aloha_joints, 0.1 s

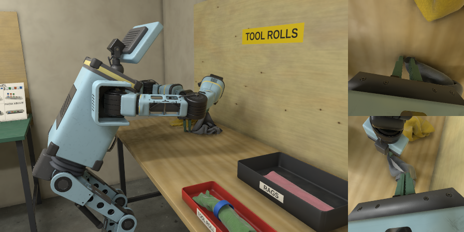R joints 115 22 -71 74 98 -75 -77, 626 -29 152, 8 56 -83, 80 46 39, 2. L joints 115 20 -92 86 85 -86 146, 548 72 16, 1 0 -100, 98 -18 1, 17. Torso joints 351. Base. Camera -136 -1403 501, 37 90 -24, 92 -38 -2
[2.008, 0.356, -1.600, 1.499, 1.475, -1.494, 2.540, 0.15, 2.000, 0.389, -1.246, 1.285, 1.710, -1.305, -1.336, 0.02, 0.351, 0.000, 0.000, 0.000]

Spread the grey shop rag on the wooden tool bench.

[2.004, 0.354, -1.599, 1.489, 1.482, -1.496, 2.530, 0.13, 2.000, 0.389, -1.245, 1.285, 1.710, -1.305, -1.335, 0.02, 0.351, 0.000, 0.000, 0.000]
